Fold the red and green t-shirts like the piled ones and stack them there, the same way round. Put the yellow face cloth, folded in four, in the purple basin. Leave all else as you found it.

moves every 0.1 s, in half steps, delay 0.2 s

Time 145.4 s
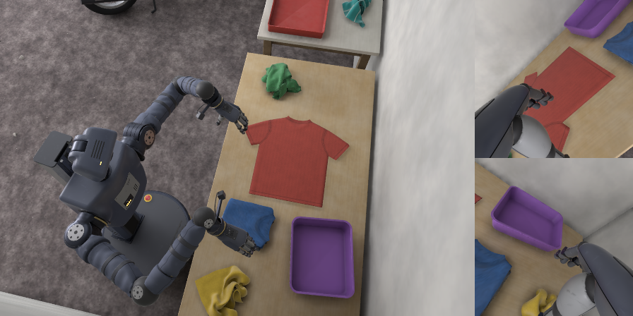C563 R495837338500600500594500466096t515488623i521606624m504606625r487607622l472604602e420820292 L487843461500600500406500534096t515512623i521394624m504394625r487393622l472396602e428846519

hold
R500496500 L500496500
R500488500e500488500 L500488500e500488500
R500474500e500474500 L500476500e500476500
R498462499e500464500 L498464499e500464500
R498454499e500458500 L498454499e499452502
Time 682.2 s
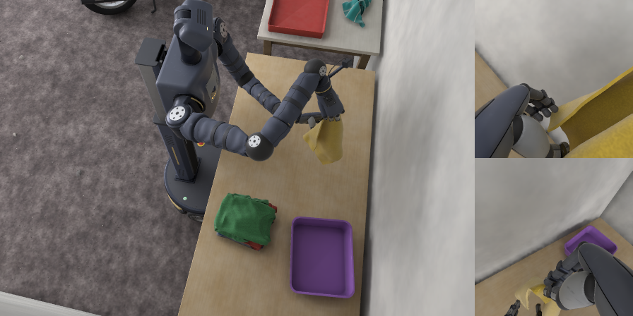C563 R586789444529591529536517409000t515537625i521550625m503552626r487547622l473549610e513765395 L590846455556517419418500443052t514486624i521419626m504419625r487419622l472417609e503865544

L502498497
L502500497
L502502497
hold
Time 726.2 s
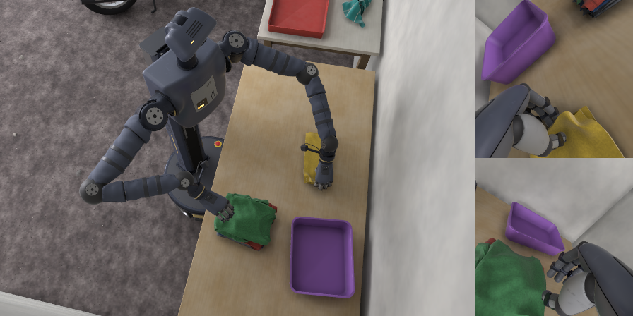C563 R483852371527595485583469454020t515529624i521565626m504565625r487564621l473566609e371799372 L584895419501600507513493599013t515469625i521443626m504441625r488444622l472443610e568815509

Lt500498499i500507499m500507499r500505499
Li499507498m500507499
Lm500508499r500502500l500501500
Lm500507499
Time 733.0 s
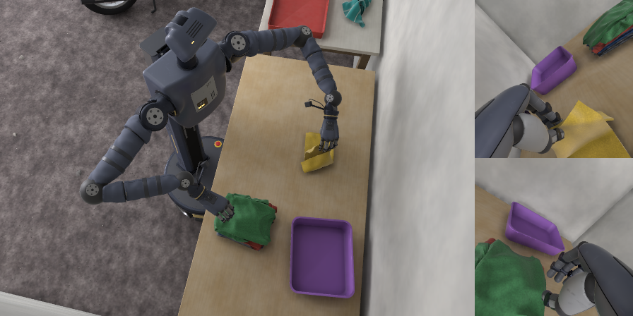C563 R483852370527595485583469454020t515529624i521565626m504565625r487564621l473566609e371799372 L588869449496595469513531594000t514464625i522450626m505449625r487453622l473451609e565809556

L504510540485502503500
L506512541485500503500
L506514541485500503500
L505516538485500503500
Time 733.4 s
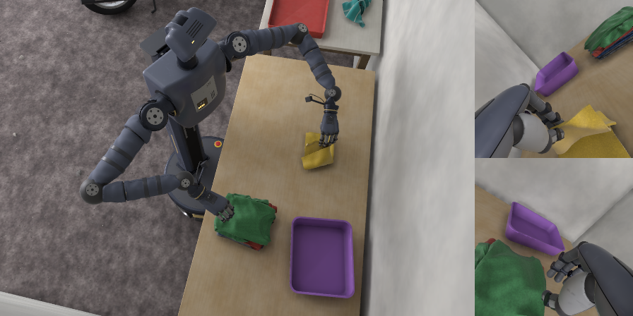C563 R483852371527595485583469454020t515529624i521565626m504565625r487564621l473566609e371799372 L588870455495592462513539591000t514464625i522450626m505449625r487453622l473451609e561811563

L505518535485500503500e479522520
L505518535486500501500e477528519
L505522535486500501500e476530516
L503526534485500503500e478534510
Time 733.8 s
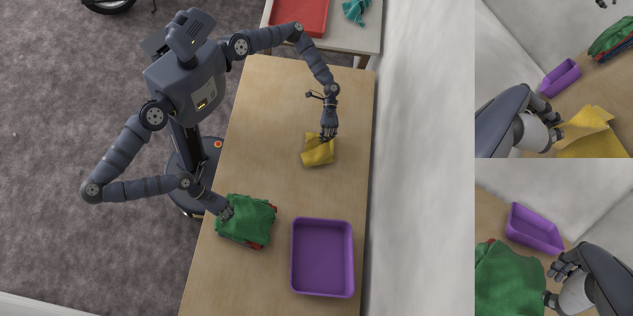C563 R483852371527595485583469454020t515529624i521565626m504565625r487564621l473566609e371799372 L590873464493586450512551585000t514464625i522450626m505449625r487453622l473451609e557814568

L504528533486500504500e476538505
L503530530487500502500e476540502
L502532529487500502500e478540498
L503534527490500501500e478544494
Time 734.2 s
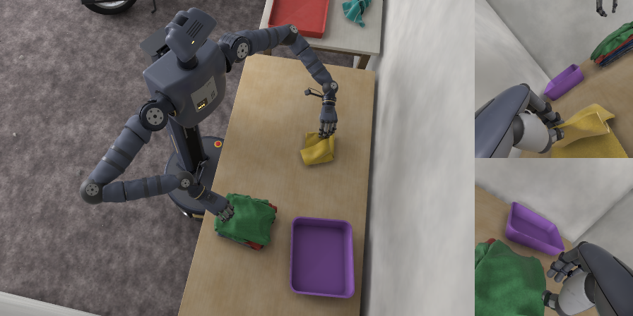C563 R483852370527595485583469454020t515529624i521565626m504565625r487564621l473566609e371799372 L591878472492580441511560579000t514464625i522450626m505449626r487453622l473451609e552822570

L503534523490500501500e478544490
L502532517492500502500e480542486
L503528515495500501500e481538484
L500522512496500500500e487530487
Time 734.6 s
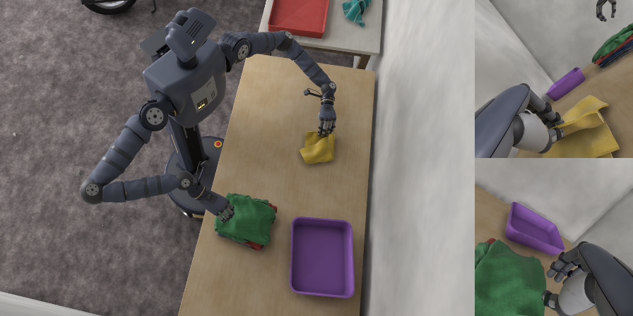C563 R483852371527595485583469454020t515529624i521565626m504565625r487564621l473566609e371799372 L591885477491575434510567574000t514463625i522450626m505449626r487453622l473451609e547831569

L500516507497500501500e490522489
hold
L500502500
hold
